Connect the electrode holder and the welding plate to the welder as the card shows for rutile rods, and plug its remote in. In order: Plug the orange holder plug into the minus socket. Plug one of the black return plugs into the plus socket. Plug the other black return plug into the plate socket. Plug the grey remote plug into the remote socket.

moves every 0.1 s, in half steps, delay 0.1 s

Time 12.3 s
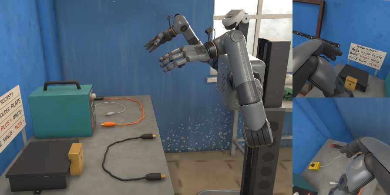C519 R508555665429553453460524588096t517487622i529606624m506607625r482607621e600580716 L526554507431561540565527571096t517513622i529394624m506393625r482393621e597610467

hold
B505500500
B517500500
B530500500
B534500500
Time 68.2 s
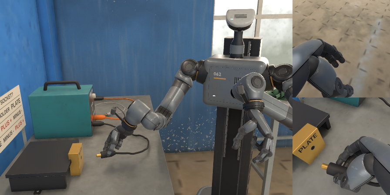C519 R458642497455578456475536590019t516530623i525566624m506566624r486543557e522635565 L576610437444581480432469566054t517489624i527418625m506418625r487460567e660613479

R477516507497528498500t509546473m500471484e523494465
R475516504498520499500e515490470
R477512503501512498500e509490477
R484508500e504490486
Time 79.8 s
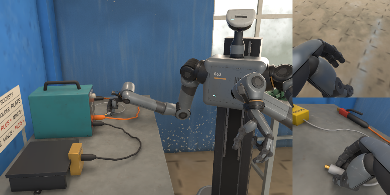C519 R441657649467594489454494588018t517530624i525563625m506566624r487540567e553649627 L576610437444581480432469566054t517489624i527418625m506418625r487460567e660613479

Rm500495500
Rm500496500
Rt500502499i500497499m500501500
Rt502523493i499487496m500492497r500500498
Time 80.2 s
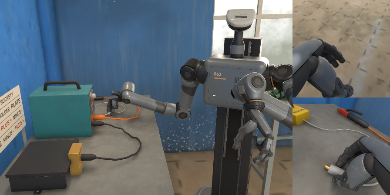C519 R441657649467594489454494588017t517528624i525562625m506562624r487540567e553649627 L576610437444581480432469566054t517489624i527418625m506418625r487460567e660613479

Rt505541480i498478491m500483491r500500497
Rt509551468i498471486m500475486
Rt509549469r500500497
Rt509547470i498471485r500500497
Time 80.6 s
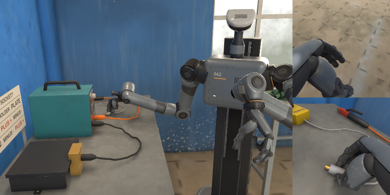C519 R441658649467594489454494588012t516533623i525561625m506562624r487540564e553649627 L576610437444581480432469566054t517489624i527418625m506418625r487460567e660613479

hold
Rr500500497
R501506498
R501496498
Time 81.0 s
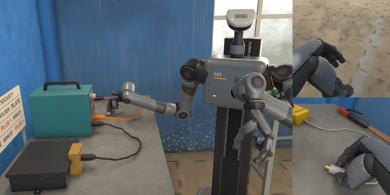C519 R441658649467594489454494589011t516534622i525561625m506562624r487540561e553649627 L576610437444581480432469566054t517489624i527418625m506418625r487460567e660613479

R499484497497500498500r500501497
R498458496493504500500t509544473i498472486e480494507
R496436491490508501500t508539479i498475489m500478489e466492506
R494422483485510503500t507534483i498478490m500481490r500501498e448492498
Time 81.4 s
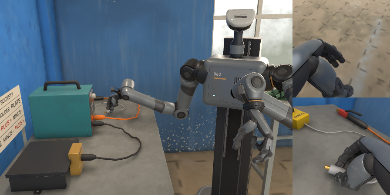C519 R441649648466593485457498590011t516534622i525561625m506562624r487541557e548648628 L576610437444581480432469566054t517489624i527418625m506418625r487460567e660613479

R490412473478512501500e433490488
R490410466475516499500r500501499e422484482
R491412456475516499500t507537481i498476490m500480490r500501500
R497422445473516498500
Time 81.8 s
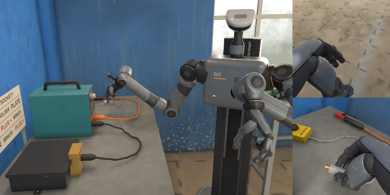C519 R438630640463589473467515593012t516534623i525561625m506562624r486542556e532645624 L576610437444581480432469566054t517489624i527418625m506418625r487460567e660613479

R502436441475516499500t508541477i498474488m500478488e432484446
R503456455483512502500t509545473i498471486m500475486e436492384
R505482468489506498500t509547470i498470485m500474485e446490343
R508500470493504496500e469486382
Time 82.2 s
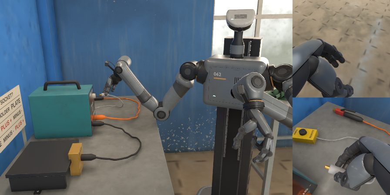C519 R439620630460584464474528593011t516534623i525561625m506562624r486543556e521643610 L576610437444581480432469566054t517489624i527418625m506418625r487460567e660613479

R507498472495504497500e487490435
R508496479495504497500t509545473i498472486m500475486e492490458
R508494479494502499500t508539478i498475488m500478488e491488456
R507496472492504498500t507534483i498478490m500481490e492486447
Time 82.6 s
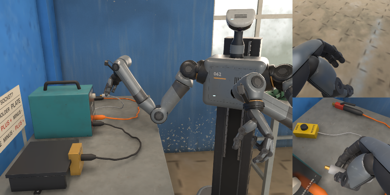C519 R441619624461583460478533592011t516534623i525561625m506562624r486543556e516639589 L576610437444581480432469566054t517489624i527418625m506418625r487460567e660613479

R514504448489506496500e499482418
R524514424483510493500t507535483e514476392
R521524417482512492500t508539479i498475489m500479489e524470387
R509530422484512491500t509543475i498473487m500477487e528460393
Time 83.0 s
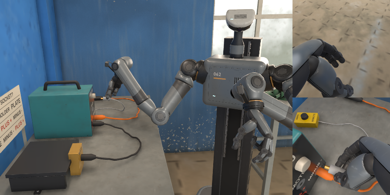C519 R445622609461579454486545588011t516533623i525561625m506562624r486543556e518634568 L576610437444581480432469566054t517489624i527418625m506418625r487460567e660613479

R495532437489510491500t507539480i498476489m500479489e523460416
R485530454492510490500t507537481m500480489e515466442
R482524476t506535483i498478490m500481490e503476467
R483514490499502497500e498484483
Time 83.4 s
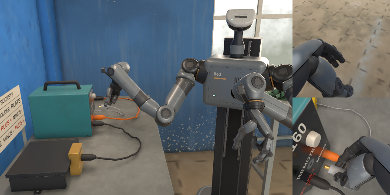C519 R443628598463579451494551586011t517533623i525561625m506562624r486543556e521628555 L576610437444581480432469566054t517489624i527418625m506418625r487460567e660613479

R489506498
hold
hold
hold
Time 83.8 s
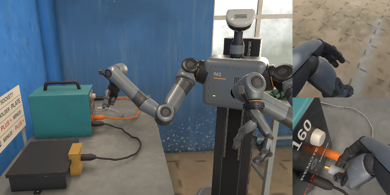C519 R441629598463579451495551586012t516533623i525561625m506562624r486543556e521626553 L576610437444581480432469566054t517489624i527418625m506418625r487460567e660613479

R495500497500504500500
R488500493500508500500
R482500492498512499500
R477502491498514499500
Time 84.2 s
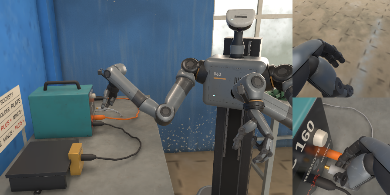C519 R438629597460579453500552586012t516533623i525561625m506562624r486543556e520625553 L576610437444581480432469566054t517489624i527418625m506418625r487460567e660613479

R479502492500510500500
R481500493500506500500
R483498497
R484500500
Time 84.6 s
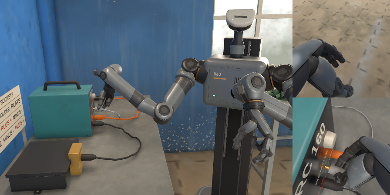C519 R434630596458579455505552585012t516533623i525561625m506562624r486543556e519624553 L576610437444581480432469566054t517489624i527418625m506418625r487460567e660613479

R484500500t508537481i498477489m500480489
R485500498t509542477i498474488m500478488
Rt510545473i498472486m500475486
Rt511547470i498471485m500474485
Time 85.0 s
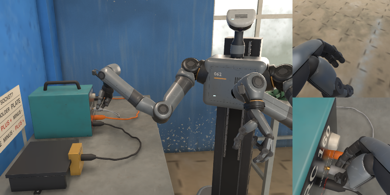C519 R433630596459579455505552585011t515533623i525560625m506562624r486543556e517623553 L576610437444581480432469566054t517489624i527418625m506418625r487460567e660613479

hold
hold
R484500495500504500500
R476500493501506498500
R470500492501506498500t510547469i498472486m500475486
